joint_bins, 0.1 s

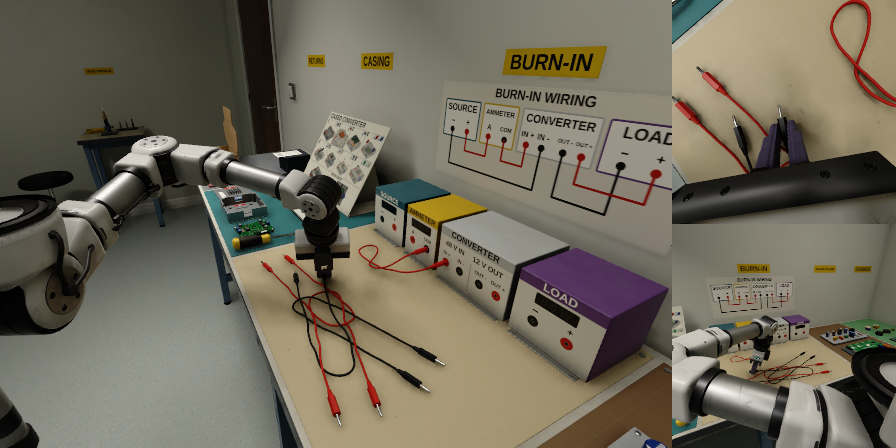R joints -50 101 93 117 99 92 -119, 719 -7 24, 21 26 -94, 78 -62 0, 11. Torso joints 578. Base. Camera 307 -539 466, 58 69 -43, 76 -65 -2

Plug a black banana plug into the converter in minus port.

135 130 125 123 129 125 148 0 128 128 128 128
